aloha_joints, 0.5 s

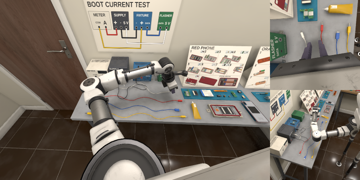R joints -21 83 84 112 -87 -72 4, 614 -359 92, -3 -43 -90, -100 8 -1, 24. Torso joints 627. Camera 246 -18 595, 64 -15 -76, -24 -97 0
[-0.360, 1.453, 1.473, 1.950, -1.520, -1.265, 0.071, 0.22, 0.627]

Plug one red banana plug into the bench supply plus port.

[-0.179, 1.422, 1.497, 1.843, -1.547, -1.247, 0.263, 0.22, 0.628]
